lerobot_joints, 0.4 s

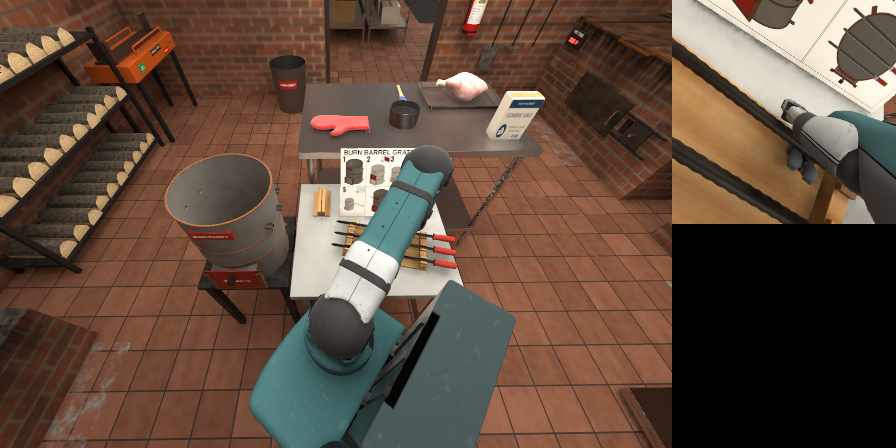R joints 86 64 92 10 -14, 105 -525 744, -17 35 -92, 25 -89 -39, 0, tips 58 99 79, 22 61 93, 5 58 89. Torso joints 686. Base. Head -53 53. Camera -15 113 1630, 37 -48 -79, -79 -61 0
{"j1.pos": 85.8, "j2.pos": 63.6, "j3.pos": 91.6, "j4.pos": 10.2, "j5.pos": -13.7, "grip.pos": 0, "thumb_x.pos": 57.6, "thumb_y.pos": 98.9, "thumb_z.pos": 78.6, "index_x.pos": 22.5, "index_y.pos": 61.4, "index_z.pos": 93.0, "middle_x.pos": 5.3, "middle_y.pos": 57.8, "middle_z.pos": 89.0, "t1.pos": 686.2, "forward.pos": 0.0, "left.pos": 0.0, "turn_left.pos": 0.0, "pan.pos": -52.6, "tilt.pos": 52.5}

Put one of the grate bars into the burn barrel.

{"j1.pos": 85.8, "j2.pos": 63.4, "j3.pos": 91.9, "j4.pos": 9.7, "j5.pos": -13.7, "grip.pos": 0, "thumb_x.pos": 54.5, "thumb_y.pos": 99.9, "thumb_z.pos": 77.6, "index_x.pos": 22.5, "index_y.pos": 55.9, "index_z.pos": 86.5, "middle_x.pos": 5.0, "middle_y.pos": 54.2, "middle_z.pos": 81.0, "t1.pos": 686.4, "forward.pos": 0.1, "left.pos": 0.0, "turn_left.pos": 0.0, "pan.pos": -52.6, "tilt.pos": 52.5}
